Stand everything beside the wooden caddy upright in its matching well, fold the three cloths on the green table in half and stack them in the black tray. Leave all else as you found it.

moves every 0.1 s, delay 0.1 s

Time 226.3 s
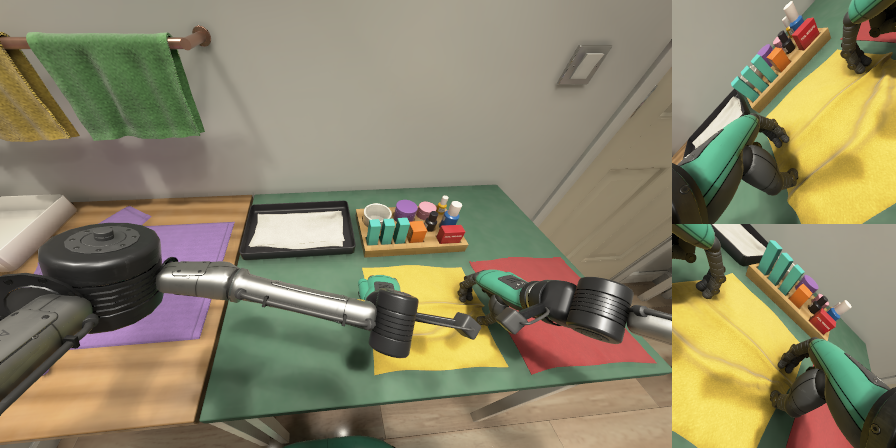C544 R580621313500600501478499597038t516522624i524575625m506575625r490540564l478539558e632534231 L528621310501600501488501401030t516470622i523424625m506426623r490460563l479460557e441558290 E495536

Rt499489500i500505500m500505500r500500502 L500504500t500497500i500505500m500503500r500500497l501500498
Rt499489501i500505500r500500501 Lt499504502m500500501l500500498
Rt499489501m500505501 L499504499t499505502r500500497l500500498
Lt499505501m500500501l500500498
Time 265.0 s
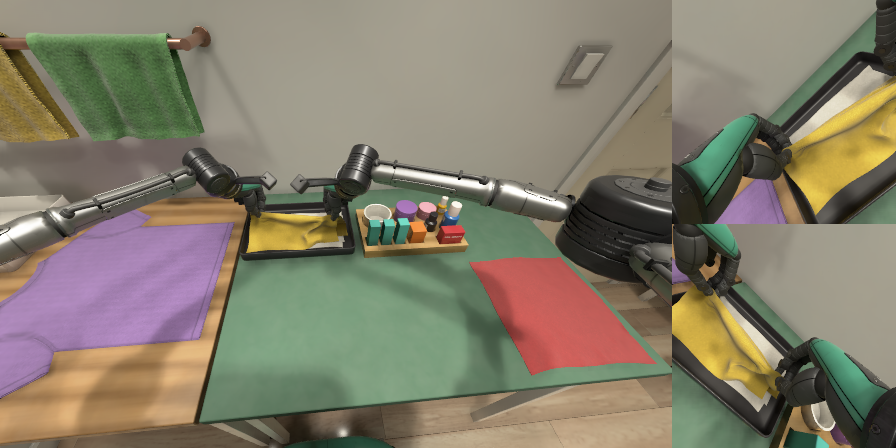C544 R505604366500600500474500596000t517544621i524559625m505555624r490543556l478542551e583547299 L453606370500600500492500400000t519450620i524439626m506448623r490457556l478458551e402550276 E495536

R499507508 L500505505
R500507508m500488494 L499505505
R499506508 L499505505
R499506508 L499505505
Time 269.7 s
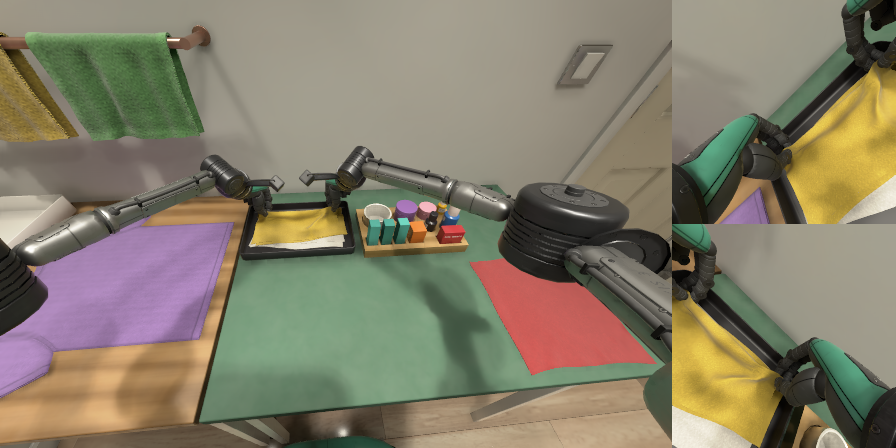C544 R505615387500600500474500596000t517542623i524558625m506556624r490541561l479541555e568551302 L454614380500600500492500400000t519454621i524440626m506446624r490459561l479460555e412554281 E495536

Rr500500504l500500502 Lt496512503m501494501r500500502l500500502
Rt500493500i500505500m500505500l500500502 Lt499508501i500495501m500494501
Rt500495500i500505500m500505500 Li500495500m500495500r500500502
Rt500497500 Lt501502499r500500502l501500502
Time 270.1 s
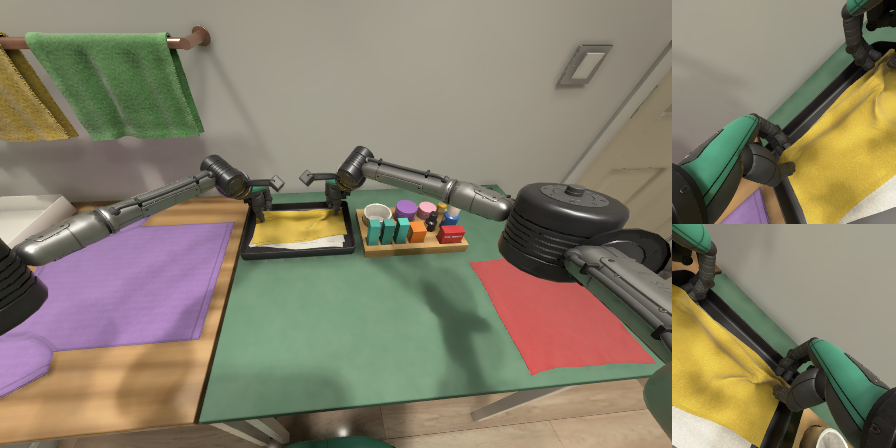C544 R505615387500600500474500596015t515531624i523562625m506562625r490540566l478540559e568551302 L454614380500600500492500400017t514470625i524438625m506437626r490459564l478461558e412554281 E495536

Li500498500
hold
hold
Rt500495500i500506500m500506500 Lt500505500i500495500m500495500
hold
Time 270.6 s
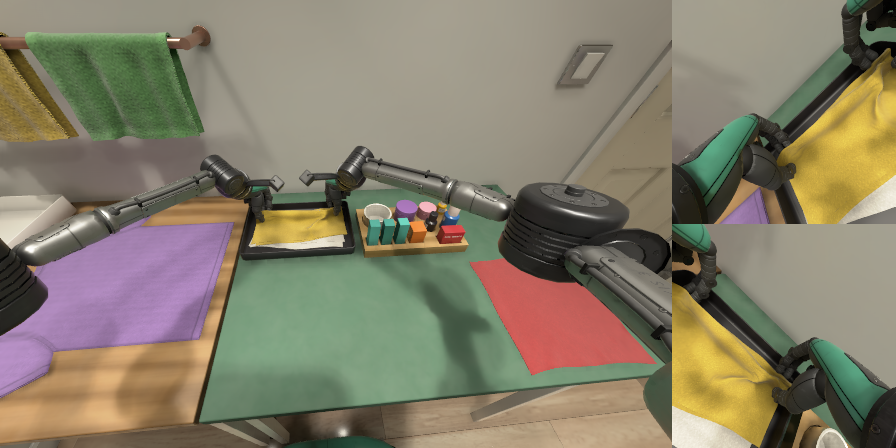C544 R505615387500600500474500596022t515528624i523565625m506566625r490540566l478539560e568551302 L454614380500600500492500400023t515472624i524434625m506434625r490459566l479461560e412554281 E495536

hold
hold
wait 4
R500498500 L500498500
R500496500 L500497500t500501500i500499500
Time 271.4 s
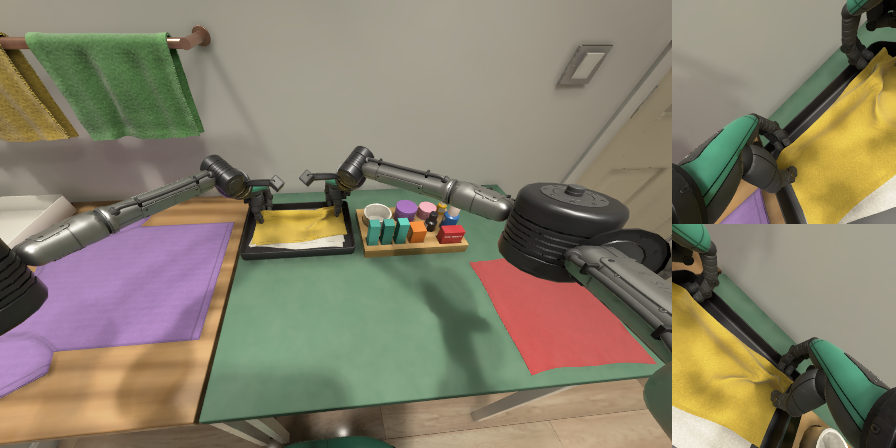C544 R505615387500600500474500596031t515524624i523570625m506570625r490540566l478539560e568551302 L454614380500600500492500400031t515476624i524431625m506430625r490459566l479461560e412554281 E495536

R500493500 L500494500
R500491499t500499500m500501500 L500491499m500499500
R500487499 L500487500e497492501
R500485499t500498500i500502500m500501500 L500485500t500502500i500499500m500498500
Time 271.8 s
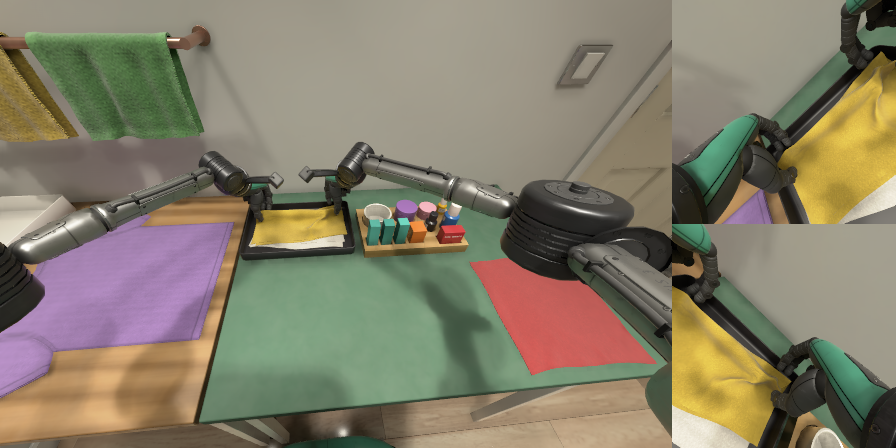C544 R505612387500600500474500596032t515524624i523570625m506571625r490540566l478539560e569550302 L454612380500600500492500400032t515477624i524430625m506430625r490459566l479461560e411553281 E495536

R500483498m500501500 L500484499
R501482497t501497500i500503500m500502500 L501483497t500503500i500497500m500498500
R501483493 L501483495
R501485491t500497500i500502500m500503500 L501485492t500503500i500497500m500497500
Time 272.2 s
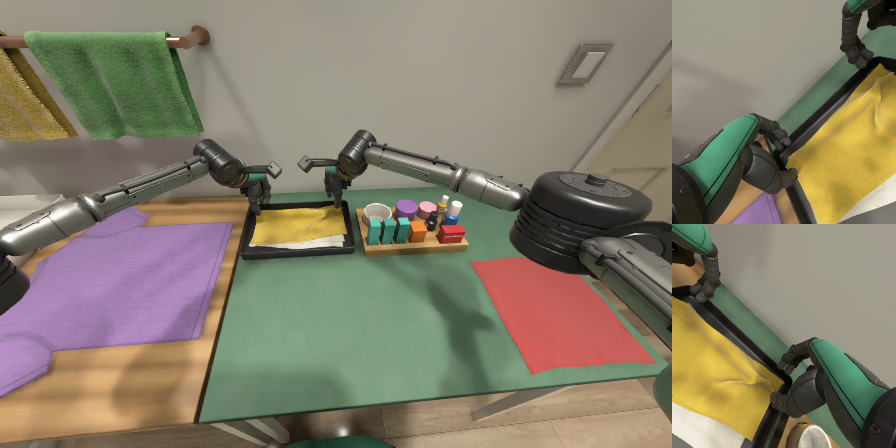C544 R505605386500600500474500596036t515521624i523573625m506572625r490540566l478539560e571547302 L454605379500600500492500400036t515479624i524428625m507428625r490459566l479461560e410550281 E495536

R501486488t500497500i500502500e510491500 L501486490
R501487487i500502500m500503500 L501487488t500503500i500498500m500497500
R502489485499500499500t500497500i500503500m500503500 L502488488t501503500i500497500m500497500
R502490485 L501489487
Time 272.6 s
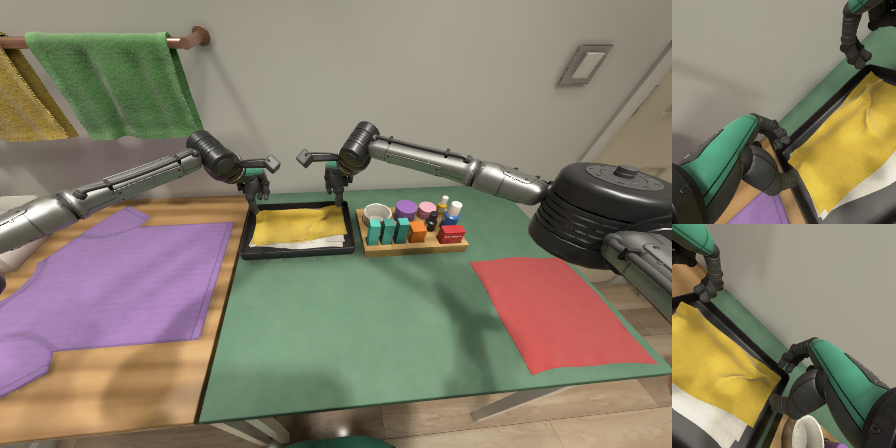C544 R506600381499600500474499596042t515518624i523575625m506576625r490540566l478539560e575544302 L454600375500600500492500400042t514482624i524425625m507424625r490459566l479461560e406548279 E495536

R501489486t500497500i500503500m500503500 L501489488t500503500i500497500m500497500
R501490487 L501489488
R501491489t500497500i500503500m500502500 L501491490t500503500i500497500m500498500
R501493491m500502500 L501493492m500498500
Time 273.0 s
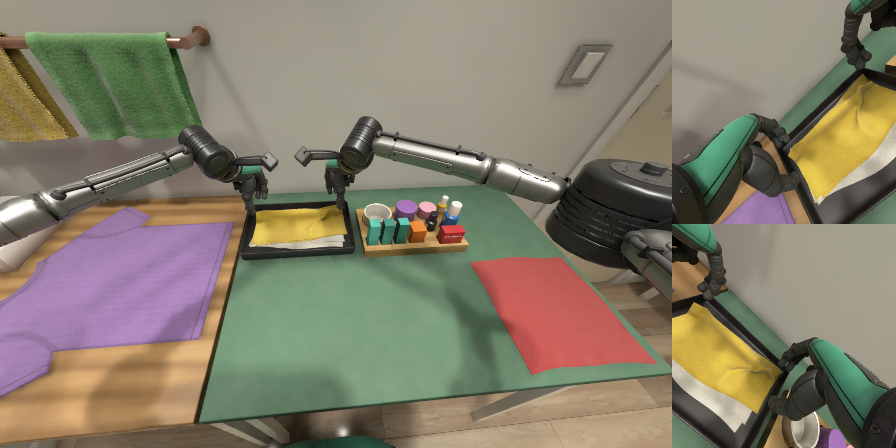C544 R506596375500600500474500597048t515515624i523578625m506579625r490540566l478539560e580543301 L455596370500600500492500400048t515485624i524422625m507421625r490459566l479461560e403546277 E495536

R501495494 L501495495
R500497496 L501497497
R500498498 L500498498
L500499499500499500500
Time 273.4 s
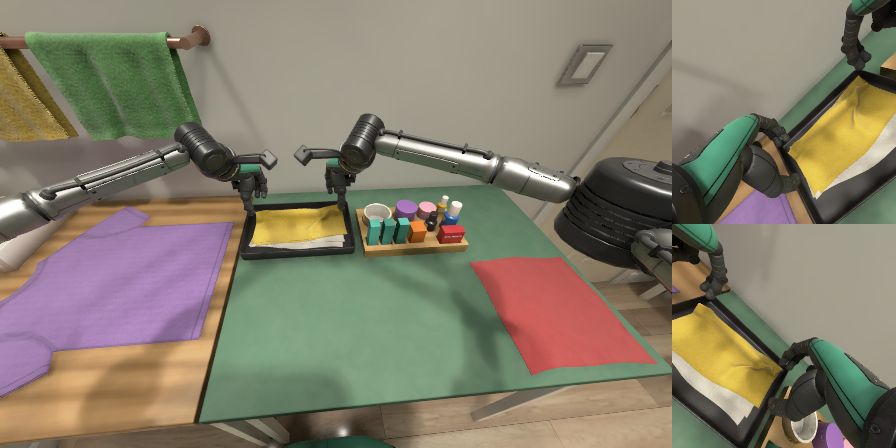C544 R506594373500600500474500597051t515514624i523580625m506580625r490540566l478539560e582542300 L455594368500600500492500400052t515486624i524420625m507419625r490459566l479461560e401546276 E495536

hold
hold
hold
R500501500i500499500m500499500
R499503501t500503500i500497500m500497500
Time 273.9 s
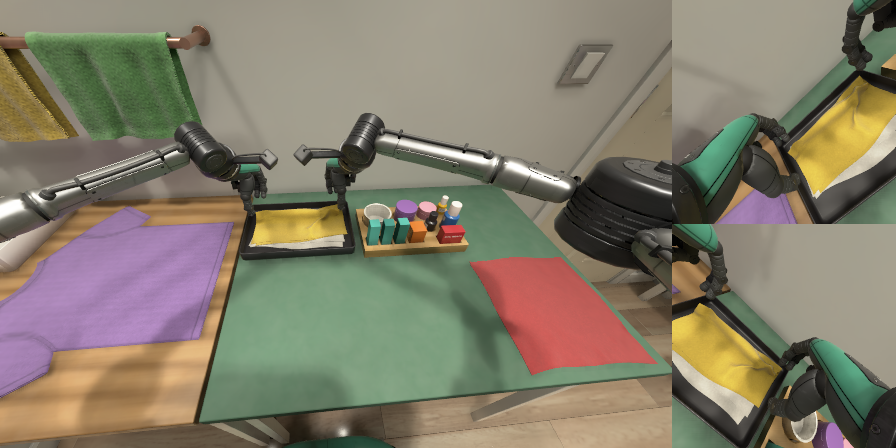C544 R506594373500600499474501597051t515514624i523580625m506580625r490540566l478539560e582542300 L455594368500600500493500400052t515486624i524420625m507419625r490459566l479461560e401546276 E495536

R499506501t500505500i500498500m500498500r500500499
R499508502t501512499i500495500m500495499r500500497l501500498
R499511503t500503500m500495500r500499500l501500500
R499514504t500503500m500497500r500500501
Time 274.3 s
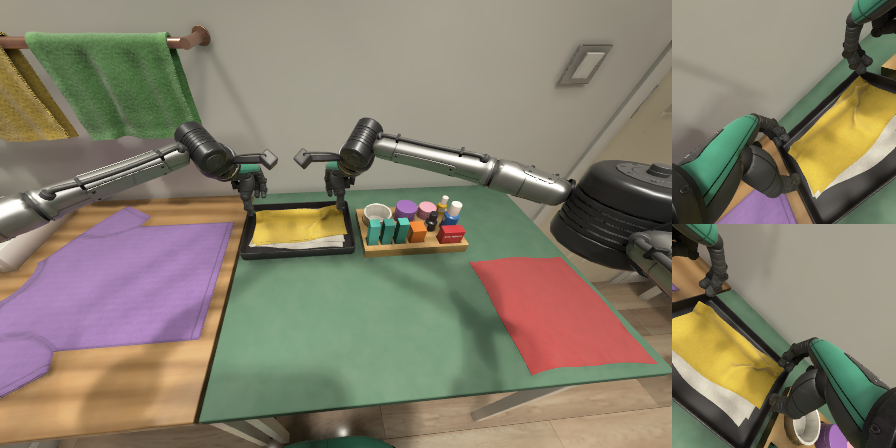C544 R506597374500600499474501596040t515521624i523576625m506576625r490540565l479539559e581543300 L455594368500600500493500400052t515486624i524420625m507419625r490459566l479461560e401546276 E495536

R499516505t501511498i500493499m500493499r500500499l500500499
R499517505501500500500t500503500i500496500m500496500r500500501l500500501
R499517504t500502500i500496500m500496500e496505500
R499518503t499500502i500497501m500496501r500500501l500500501e496505500
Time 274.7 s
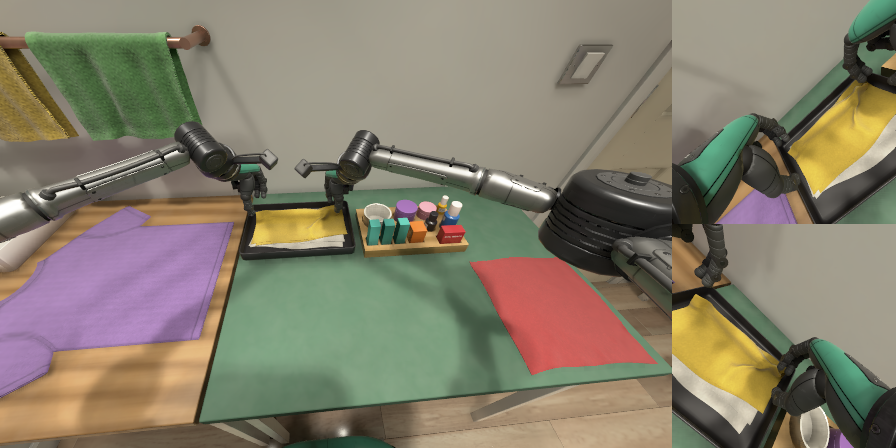C544 R506603376500600500474500596028t516527623i523570625m506570625r490540565l479539559e579546300 L455594368500600500493500400052t515486624i524420625m507419625r490459566l479461560e401546276 E495536

R499517503t499501501i500496500m500496500e496505500
R499517502t500503500i500495500m500495500
R500517501t500503499i500498499m500498499
R500516501t501511498i500495499m500496499r500500498l500500498
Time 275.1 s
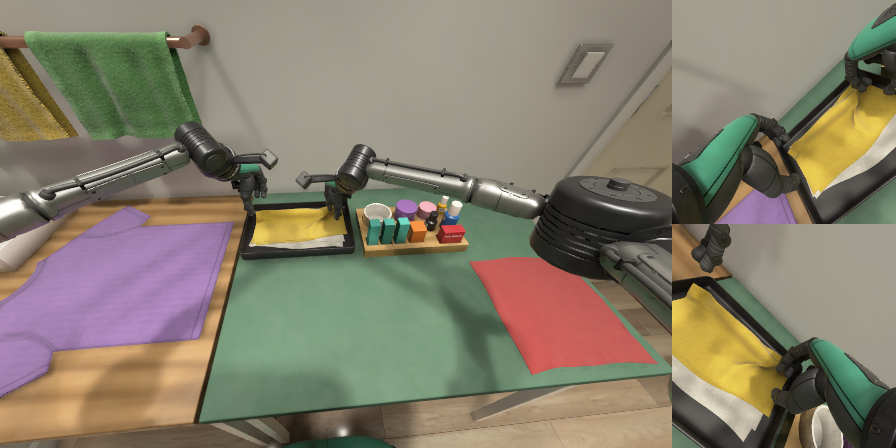C544 R505611377500600500474500596021t515529624i523565625m506565625r490540566l479539560e577549301 L455594368500600500493500400052t515486624i524420625m507419625r490459566l479461560e401546276 E495536

R500514500t500501500i500499500m500499500r499500500l500499500
R499510500t501508498i500496499m500496499r500500499l500500499
R500507500500500501500t499498501i500500501m500500501r500500501l500500501
R500504500t500504499i500499500m500498500
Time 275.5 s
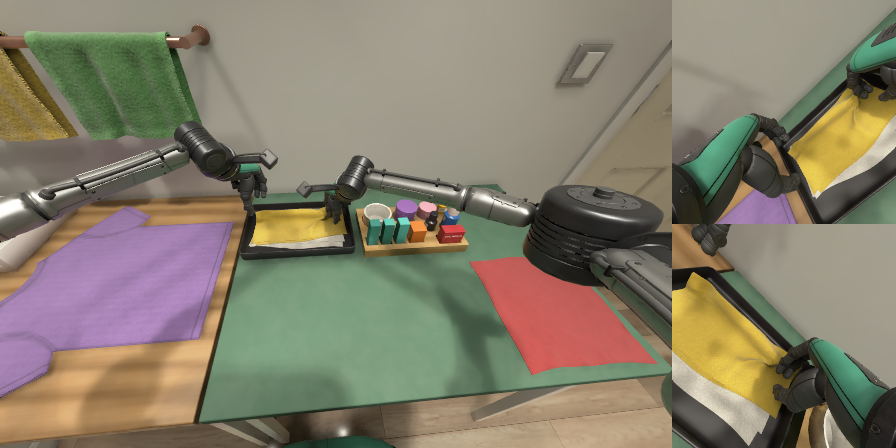C544 R505616377500600500474500596012t516535623i523562624m506562624r490540565l478539559e576551300 L455594368500600500493500400052t515486624i524420625m507419625r490459566l479461560e401546276 E495536

R501502500t501511497i499495499m500494498r500501498l501500498
Rt500497501i500499500m500500501r500500501l501500500
Ri500501501m500502501r500500501
R500499500
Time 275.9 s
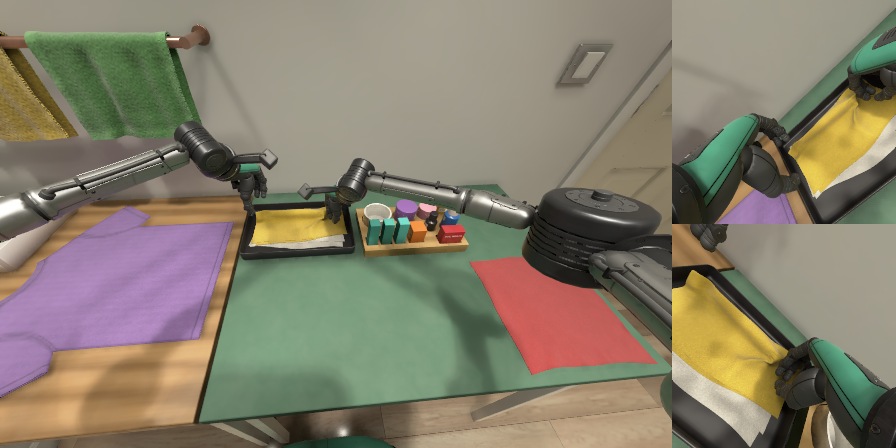C544 R505617377500600500474500596007t516538623i523560625m506560625r490540565l479539558e576551300 L455594368500600500493500400052t515486624i524420625m507419625r490459566l479461560e401546276 E495536

Rl500500501
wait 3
R500500500
R500501500
R500502500
R500502499
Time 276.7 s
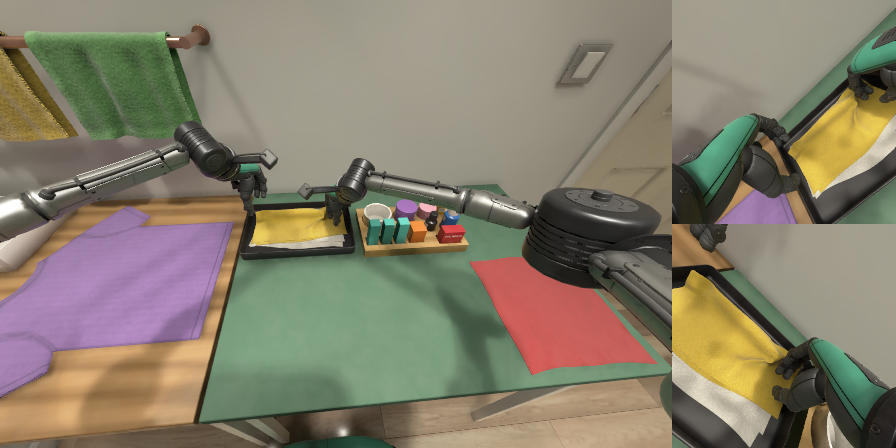C544 R505617377500600500474500596016t515531625i523562626m506562625r490540566l479539560e576552300 L455594368500600500493500400052t515486624i524420625m507419625r490459566l479461560e401546276 E495536

R500502499
R500502499
R500502500
hold
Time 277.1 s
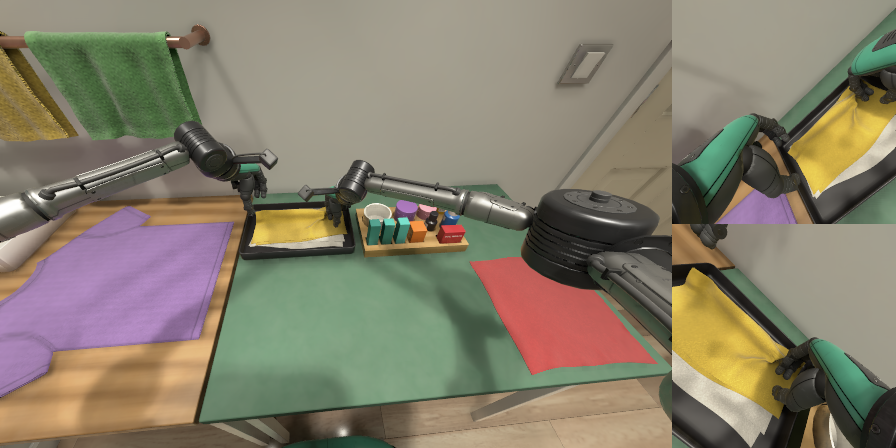C544 R505618377500600500474500596016t515531625i523562626m506562625r490540566l479539560e576552300 L455594368500600500493500400052t515486624i524420625m507419625r490459566l479461560e401546276 E495536

R500502500
hold
hold
hold
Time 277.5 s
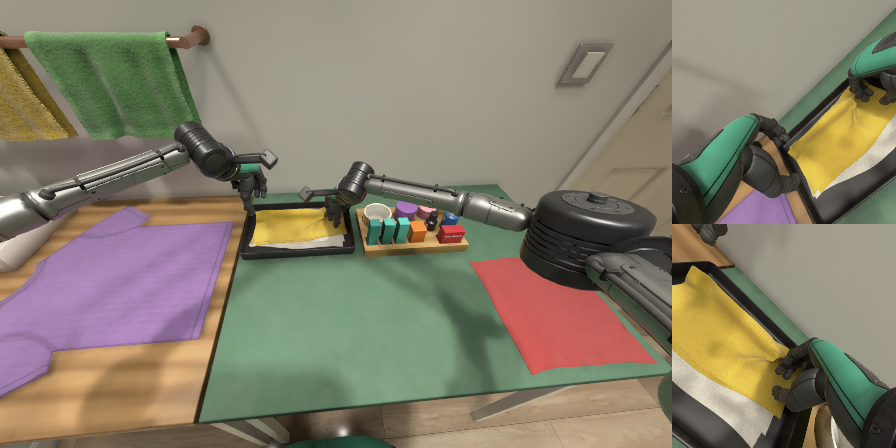C544 R505618377500600500474500596016t515531625i523562626m506562625r490540566l479539560e575552300 L455594368500600500493500400052t515486624i524420625m507419625r490459566l479461560e401546276 E495536

hold
R500500500
R500501500
R500502500
R500502499
R500502499
R500502500t500498500i500502500m500502500
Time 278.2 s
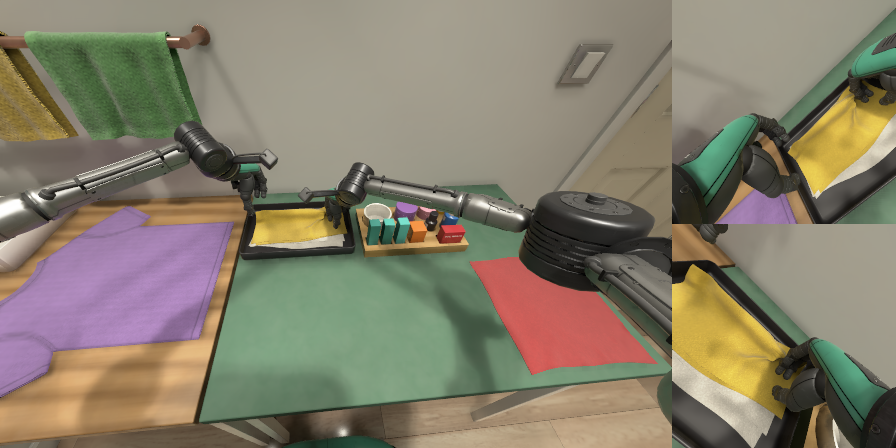C544 R505619377500600500474500596015t515531625i523562626m506562625r490540566l479539560e575553300 L455594368500600500493500400052t515486624i524420625m507419625r490459566l479461560e401546276 E495536

R500502501t500497500m500503500
R499502502
R499502503t500494500i501505500m500507501
R499502503
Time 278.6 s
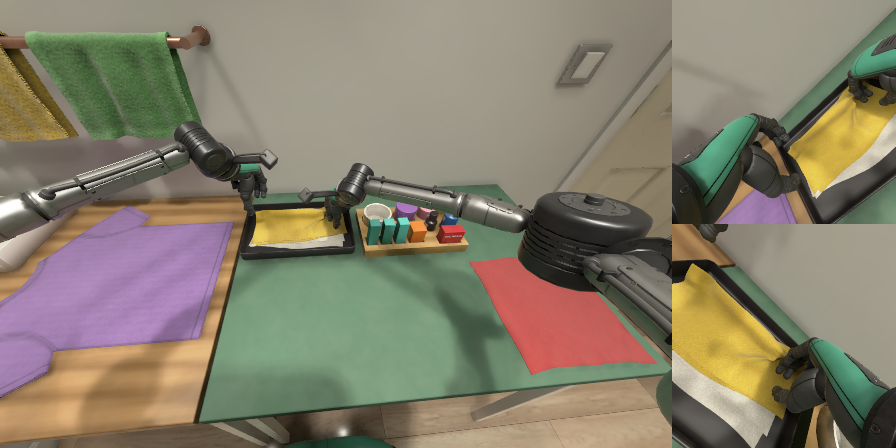C544 R505619378500600500474500596018t515530624i523563625m506563624r490540566l479539560e574553300 L455594368500600500493500400052t515486624i524420625m507419625r490459566l479461560e401546276 E495536

R499501503t500491500i501508500m500510501
R499501503i500506500m500507501
R500501503t500489500i500509500m500510501
R500502503t500491500m500508501
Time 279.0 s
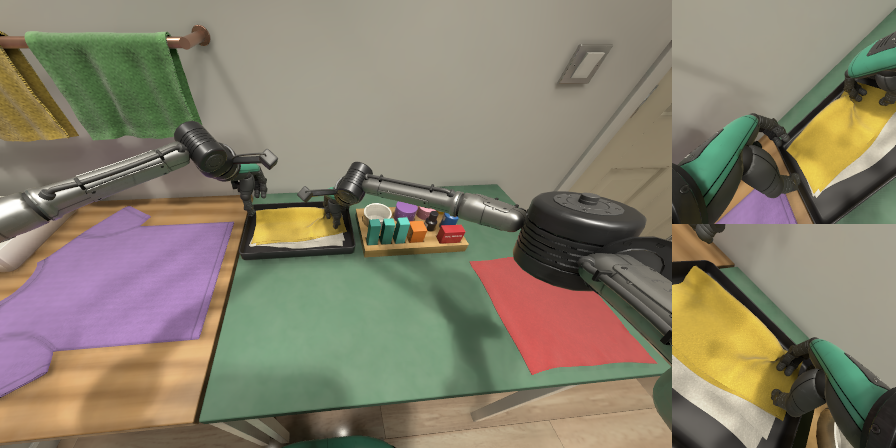C544 R505619379500600500474500596030t515525624i524570625m506570625r490540566l479539560e573553300 L455594368500600500493500400052t515486624i524420625m507419625r490459566l479461560e401546276 E495536

R500501503t500489500i500508499m500511500
R499501503t500490500i499507499m500510500
R499501504t501490501i499507500m500511501
Rt501493500i500500501
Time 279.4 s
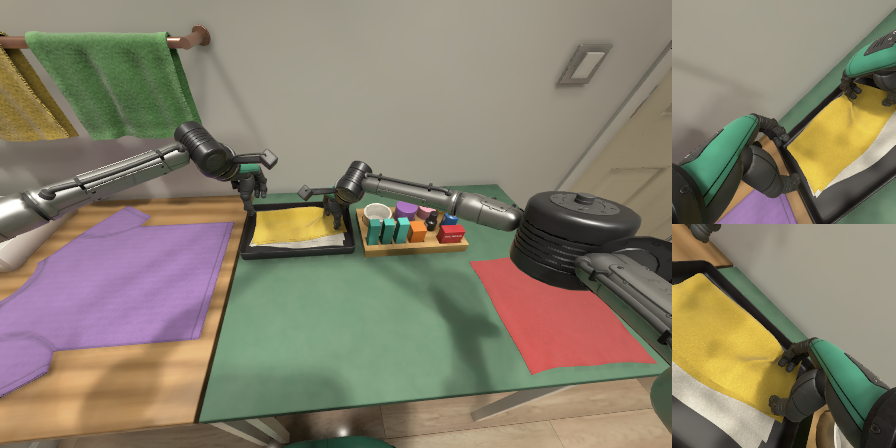C544 R505619380500600500474500596048t515515624i524579624m506578624r490540566l479539560e572553301 L455594368500600500493500400052t515486624i524420625m507419625r490459566l479461560e401546276 E495536

R499501502t501505501m500501501
R500502501t501517499i500493500m500493500r500500497l500500498
Rt501528496i499489499m500487498
Rt502529493i499487498m500486497r500500497l501500497
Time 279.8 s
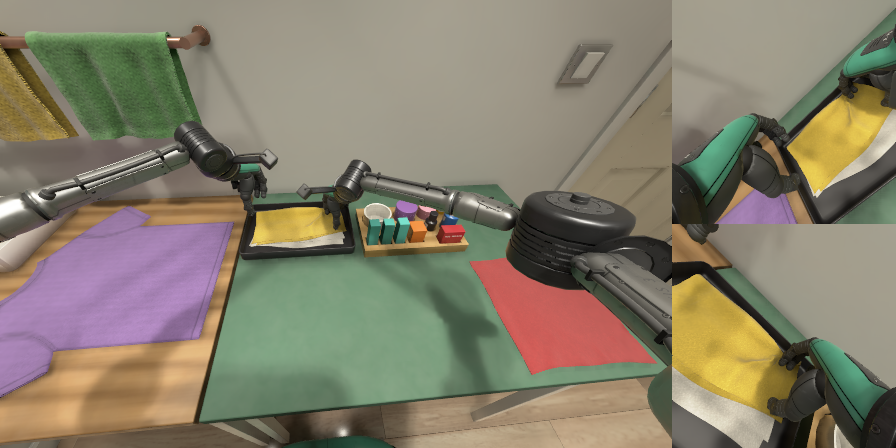C544 R504619381500600500474500596041t516520624i523576625m506578625r490540565l479539559e571553301 L455594368500600500493500400052t515486624i524420625m507419625r490459566l479461560e401546276 E495536

Rt501516496m500490498r500500497l501501497
Rt500503500i500496500m500495500r500500497
Rt499494503r500500497l500500498
Rt499493503i501500501m500500502r500500497l500500498
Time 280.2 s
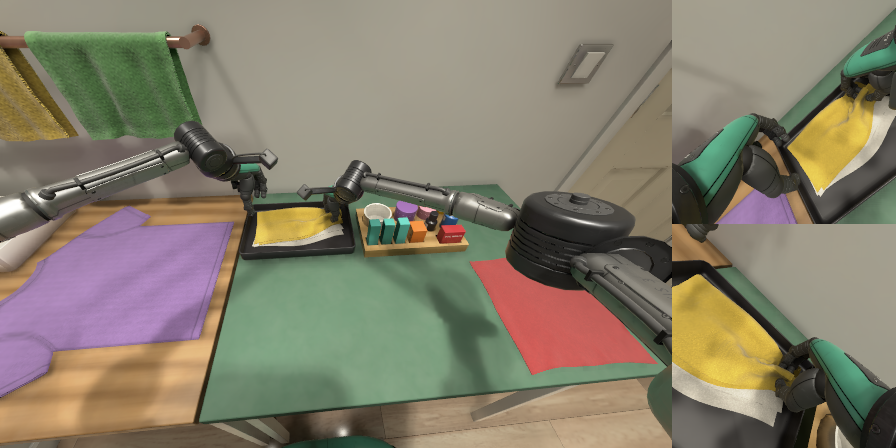C544 R504620381500600500474500596011t517540620i523566624m506566623r490540561l479540556e571553301 L455594368500600500493500400052t515486624i524420625m507419625r490459566l479461560e401546276 E495536

Rt499494502l500500498
Rm500500501r500501498l500501498
R500500500t499496502r499502500l500501500
R500499500r499501502l500500501
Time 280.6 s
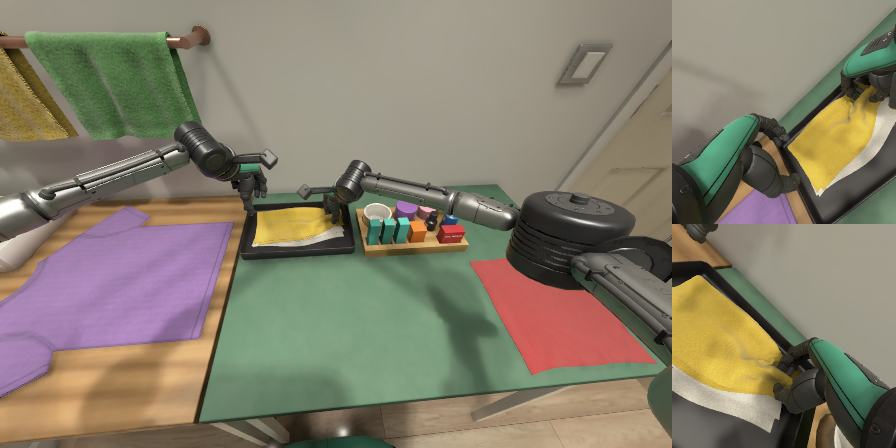C544 R504620381500600500474500596017t516534623i524566625m506566624r490541558l479540553e571553301 L455594368500600500493500400052t515486624i524420625m507419625r490459566l479461560e401546276 E495536

R500496499t500497501i500501500r500500503l500499503
R500492499m500500501r500499503
R500486500r500500503l501499503
R500482500t500499500r500500502
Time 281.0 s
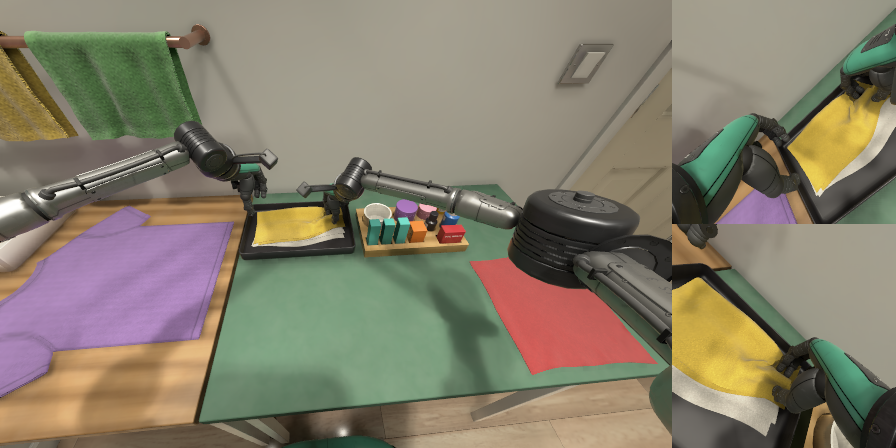C544 R504617381500600500474500596021t515531624i524567625m506566625r490541562l478540556e572553301 L455594368500600500493500400052t515486624i524420625m507419625r490459566l479461560e401546276 E495536

R500479499t500498500m500501500r500500502
R501478498t500493501i500504501m500505500r500500502l500500501
R501478496r500500502l500500502
R502480494t500488500i500510500m500510500r500500502
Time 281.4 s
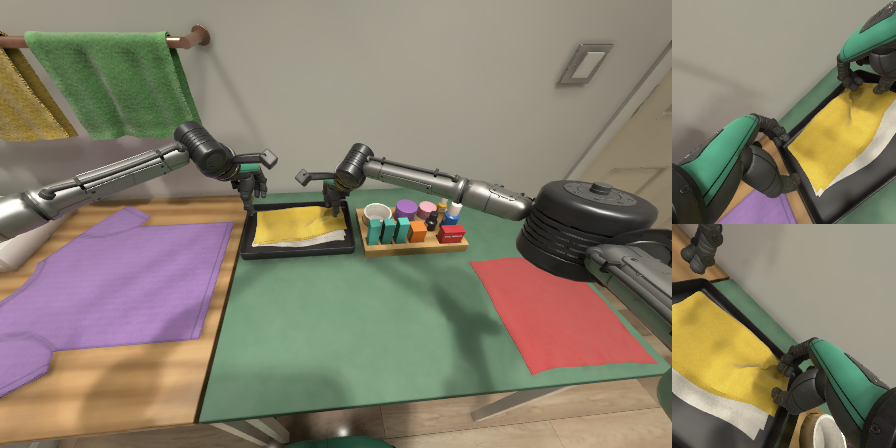C544 R504609380500600500474500596027t515527624i524569625m506569625r490541564l479539558e574550301 L455594368500600500493500400052t515486624i524420625m507419625r490459566l479461560e401546276 E495536

R502480492t500495500i500503500m500503500
R503481491500500499500t500492500i500506500m500507500
R503482490t500498500i500501500m500502500e510489499
R503482489t500495500i500505500m500505500
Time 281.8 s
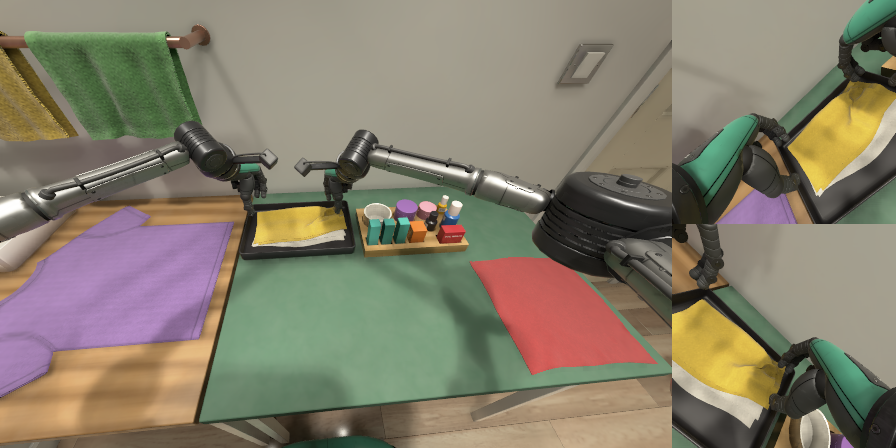C544 R505601377500600500474500596045t515517625i524576626m506577625r490541566l479539559e578546301 L455594368500600500493500400052t515486624i524420625m507419625r490459566l479461560e401546276 E495536

R503483491i500503500
R502486492i500503500
R502490494m500501500
R501493496t500499500
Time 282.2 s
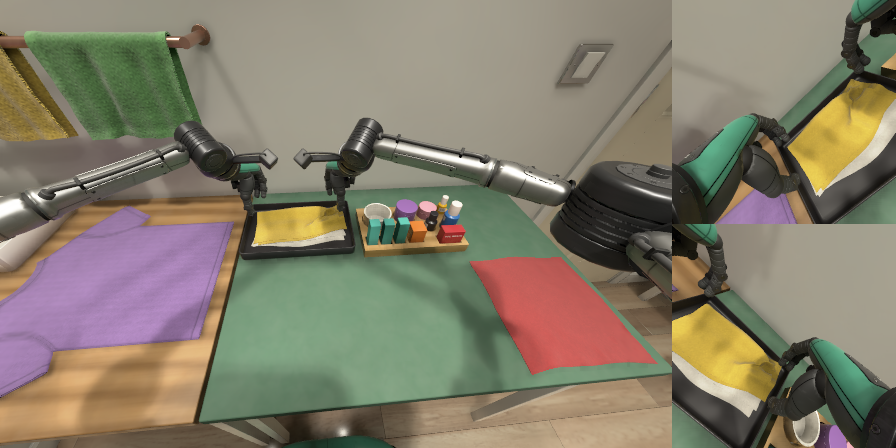C544 R506595374500600500474500596050t515514625i524580625m506580625r490541566l479539559e581543300 L455594368500600500493500400052t515486624i524420625m507419625r490459566l479461560e401546276 E495536

hold
R500498499
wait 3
R500501499t500499500i500501500m500501500
R500502498t500497500i500503500m500503500
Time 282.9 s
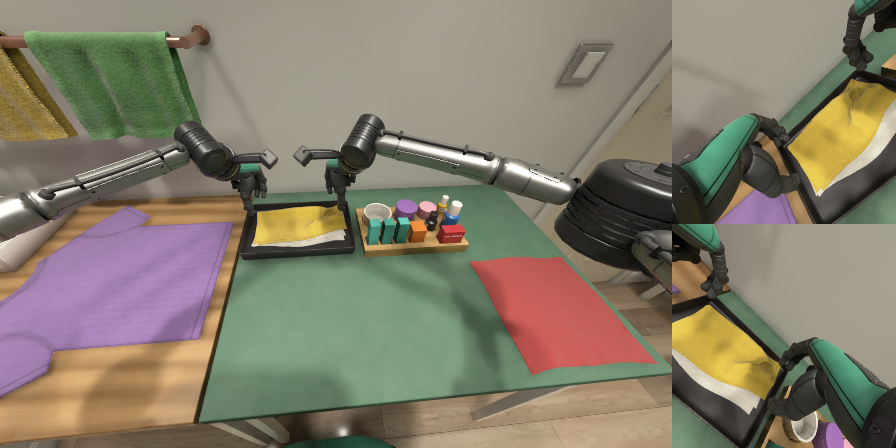C544 R506594373500600500474500596051t515514625i524580625m506580625r490541566l479539559e582543300 L455594368500600500493500400052t515486624i524420625m507419625r490459566l479461560e401546276 E495536

R500504495t500496500i500504500m500504500
R501505493t500498500i500502500m500502500
R501507490t500494500i500506500m500506500
R500508489t500497500i500503500m500503500
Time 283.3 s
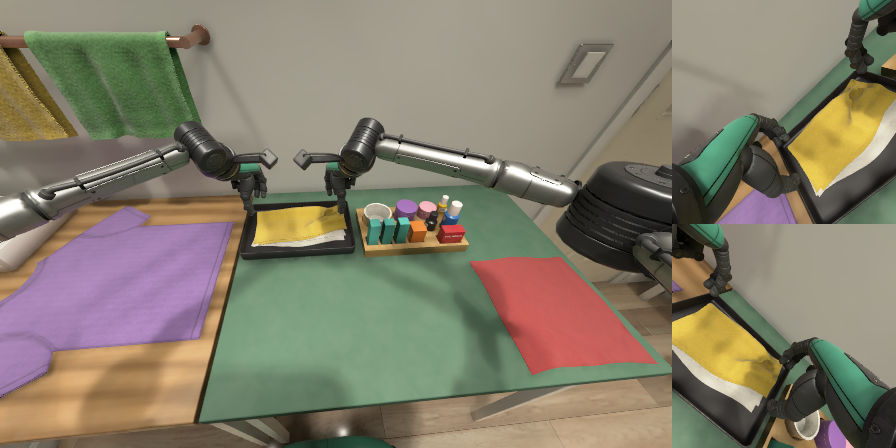C544 R506596371500600500474500596057t515510625i524583625m506583625r490541566l479539559e583543299 L455594368500600500493500400052t515486624i524420625m507419625r490459566l479461560e401546276 E495536

R500509488t500493500i500507500m500507500
R500509488t500497500i500502500m500502500
R501510488t500493500i500507500m500507500
R500510488t500497500i500503500m500503500
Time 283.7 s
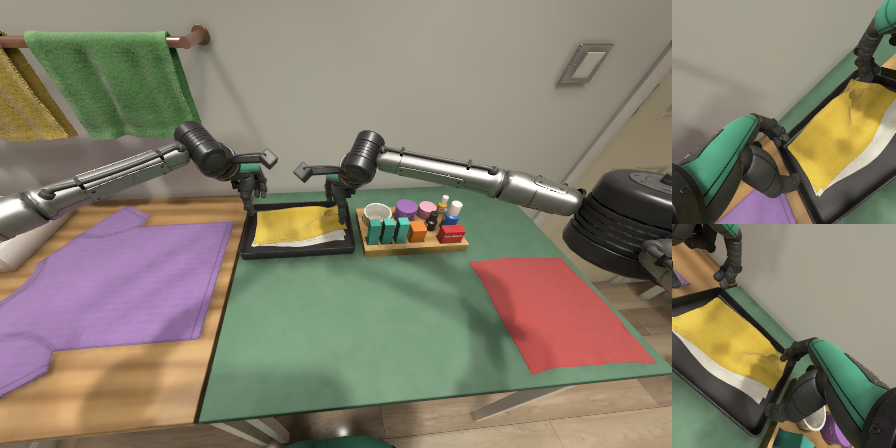C544 R507599367500600500474500596069t515505625i524589626m506589625r490541566l479539559e585545298 L455594368500600500493500400052t515486624i524420625m507419625r490459566l479461560e401546276 E495536

R500511489t500492500i500508500m500508500
R500511489t500496500i500503500m500503500
R501513491t500492500i500507500m500508500e504502498
R501513492500500501500t500497500i500503500m500504500
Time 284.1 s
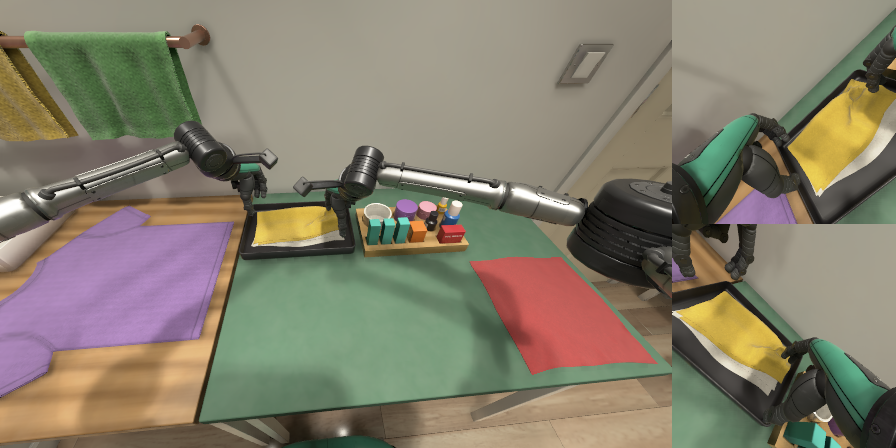C544 R507604362501600500474500596084t515497625i524596626m506596625r490541566l479539559e587547297 L455594368500600500493500400052t515486624i524420625m507419625r490459566l479461560e401546276 E495536

R500513495t500493499i500507499m500508500
R500514495t500497500i500503500m500503500
R500513497t500495499i500505499m500505500
R500510498
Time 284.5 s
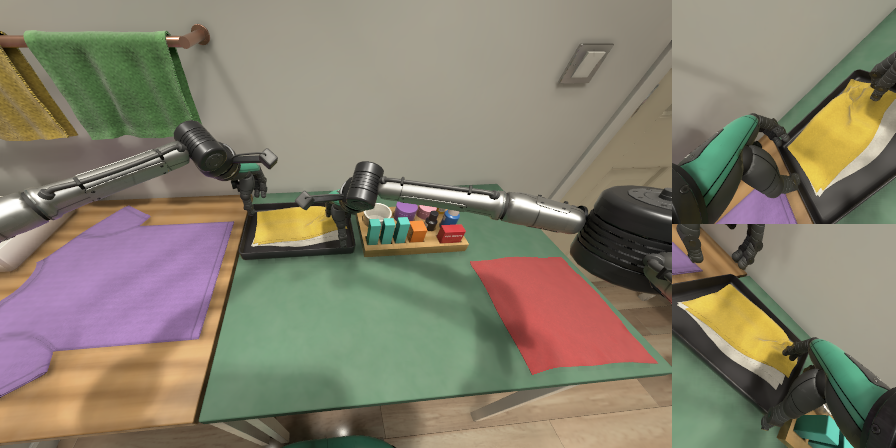C544 R507609360500600500474500596096t515491624i524604625m507603626r490541566l479539559e588549297 L455594368500600500493500400052t515486624i524420625m507419625r490459566l479461560e401546276 E495536

R500507499
R500504499
hold
hold
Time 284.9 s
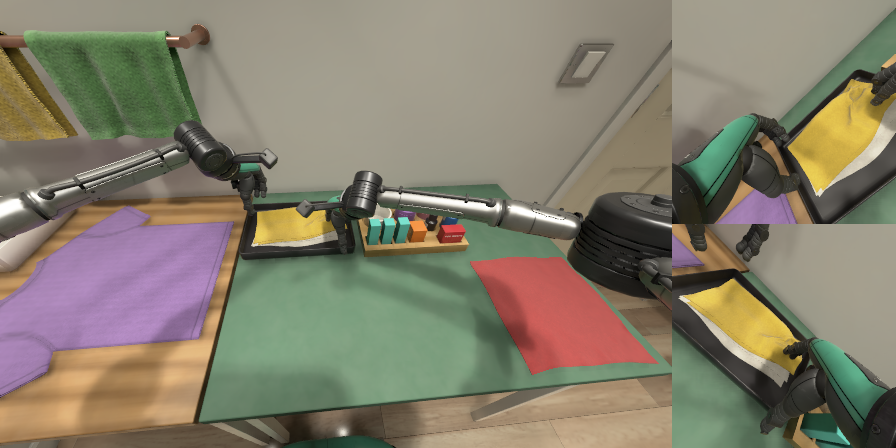C544 R507612359500600500474500596096t515488623i524606624m507606626r490541566l479539559e588550296 L455594368500600500493500400052t515486624i524420625m507419625r490459566l479461560e401546276 E495536

hold
R500500500
R500502500
R500503499
R500505499
R500505499
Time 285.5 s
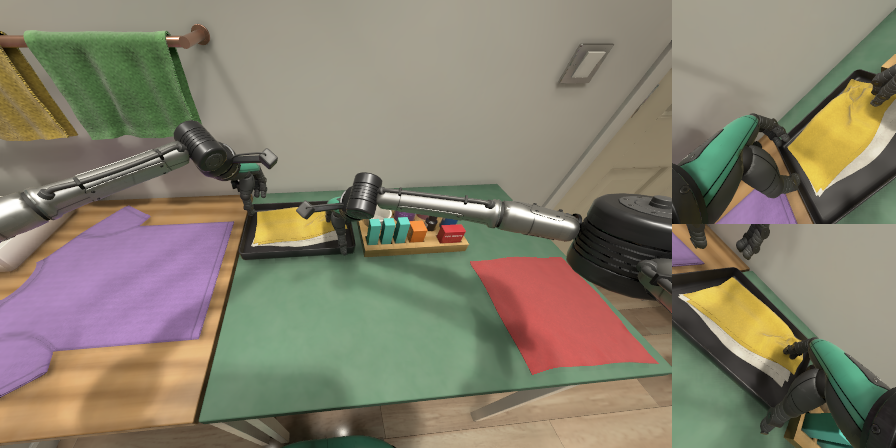C544 R507613359500600500474500596096t515488623i524606624m507606626r490541566l479539559e588551296 L455594368500600500493500400052t515486624i524420625m507419625r490459566l479461560e401546276 E495536

R500506499
R499506499
R499506499
R500505499
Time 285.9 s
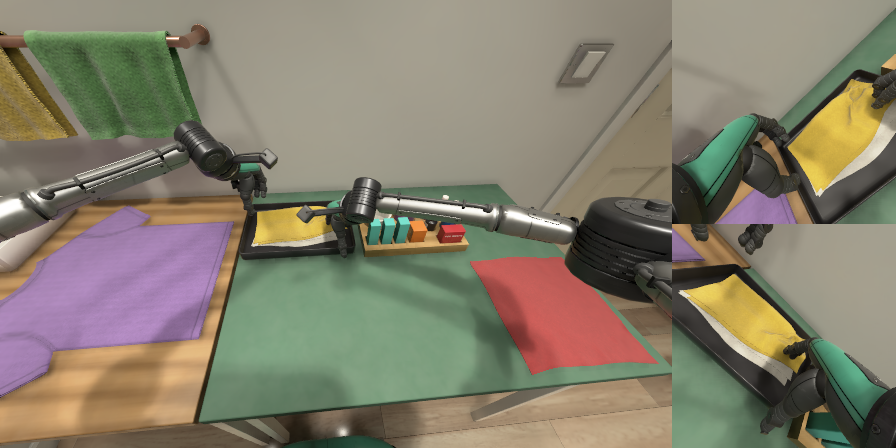C544 R507616359500600500474500596096t515488623i524606624m507606626r490541566l479539559e587552296 L455594368500600500493500400052t515486624i524420625m507419625r490459566l479461560e401546276 E495536

R500504499
R500503500
hold
hold
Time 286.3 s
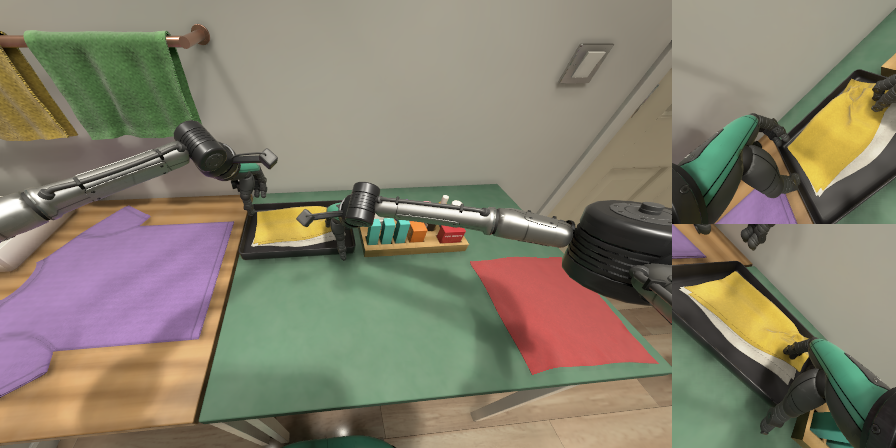C544 R507618359500600500474500596096t515488623i524606624m507606626r490541566l479539559e587553296 L455594368500600500493500400052t515486624i524420625m507419625r490459566l479461560e401546276 E495536

hold
R501500499
hold
R500501500
R500501500
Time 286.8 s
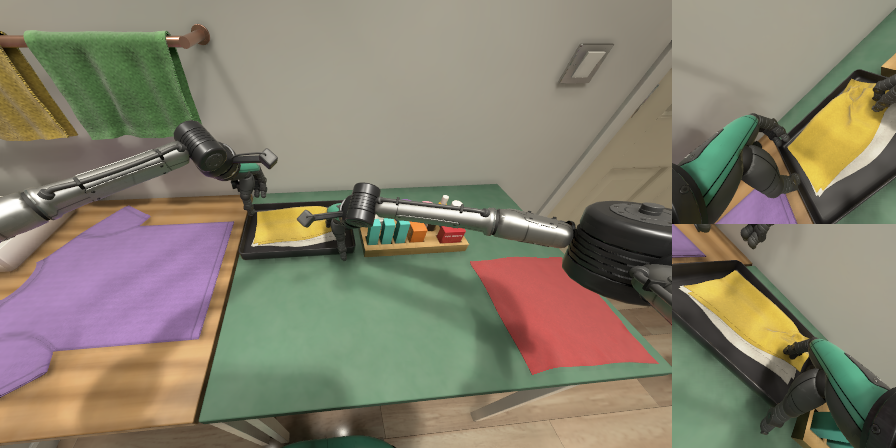C544 R507618359500600500474500596096t515488623i524606624m507606626r490541566l479539559e587553296 L455594368500600500493500400052t515486624i524420625m507419625r490459566l479461560e401546276 E495536

R500502500
hold
R500502499
hold
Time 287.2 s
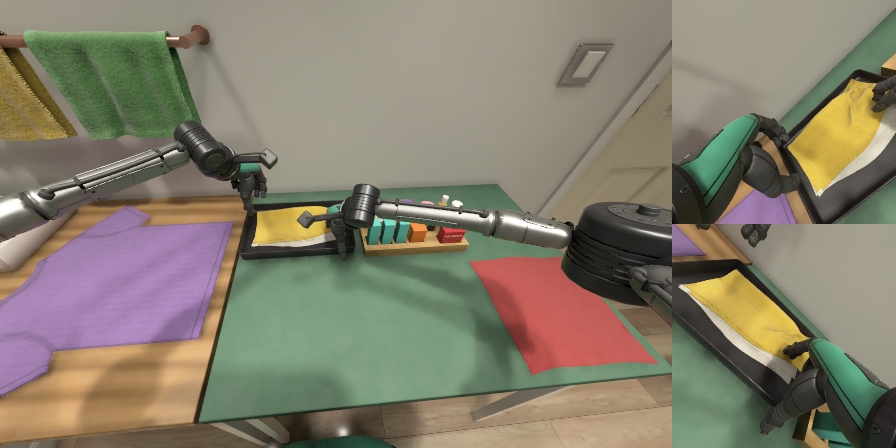C544 R507619359500600500474500596096t515488623i524606624m507606626r490541566l479539559e587553296 L455594368500600500493500400052t515486624i524420625m507419625r490459566l479461560e401546276 E495536

R500502500
R500501500
R500501499
R500501497
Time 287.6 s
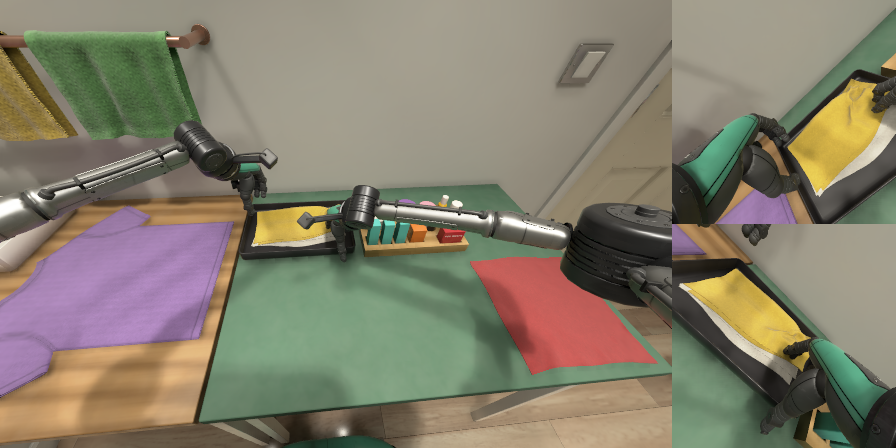C544 R507619359500600500474500596096t515488623i524606624m506606625r490541566l479539559e587553296 L455594368500600500493500400052t515486624i524420625m507419625r490459566l479461560e401546276 E495536

R500502496
R499502495
R499501494
R500501494
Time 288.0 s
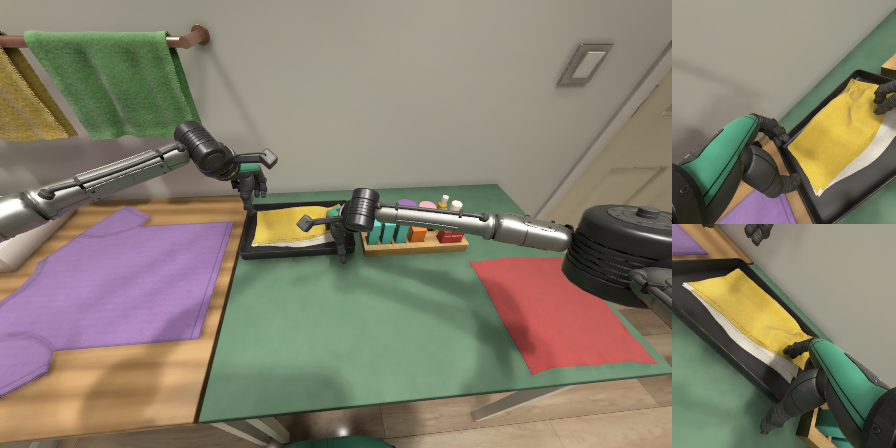C544 R506619357500600501474499596096t515488623i524606624m506608625r490541566l479539559e587554295 L455594368500600500493500400052t515486624i524420625m507419625r490459566l479461560e401546276 E495536

R500501494m500498500
R500501494
R499501494m500497500
R500501495m500497501
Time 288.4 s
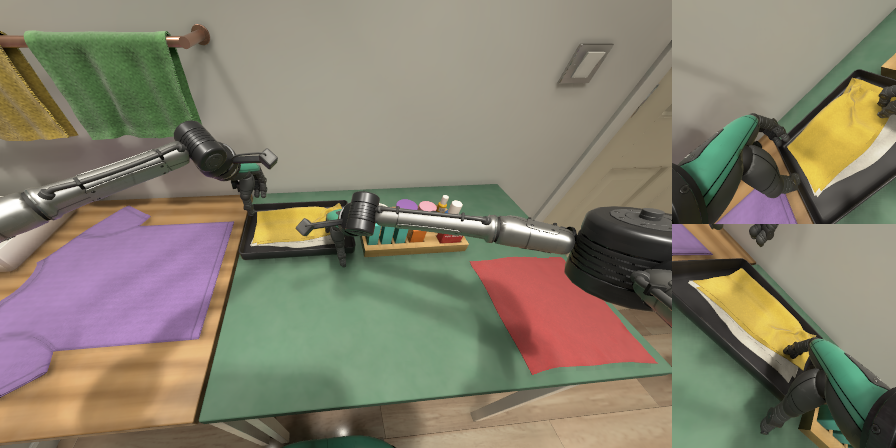C544 R506620355500600501474499596096t515488623i524606624m506607625r490541566l479539559e588554295 L455594368500600500493500400052t515486624i524420625m507419625r490459566l479461560e401546276 E495536

R499501495
R500501495
R500501494m500497501
R500501494
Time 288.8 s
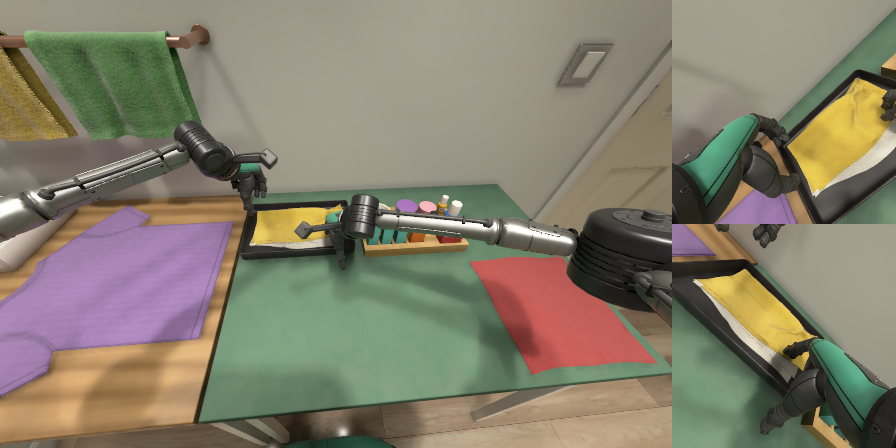C544 R506619353500600501474499596096t515488623i524606624m506607625r490541566l479539559e589554295 L455594368500600500493500400052t515486624i524420625m507419625r490459566l479461560e401546276 E495536

R500501495
Rm500497501
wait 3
R500500499 L500500498
R500497499m500496500 L500500495t500501500
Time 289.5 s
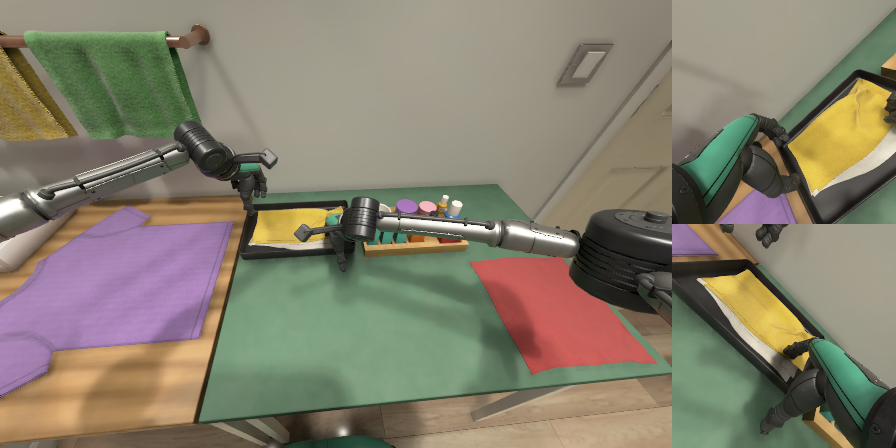C544 R506619352500600501474499596096t515488623i524606624m506607625r490541566l479539559e589554294 L455594368500600500493500400052t515486624i524420625m507419625r490459566l479461560e401546276 E495536

R500491500 L501500489
R500485500 L502500484t500502500i500498500m500499500
R500478500m500502500 L502500477
R500474498t501501501i500499501m500502500 L502501472t500502500i500498500m500498500
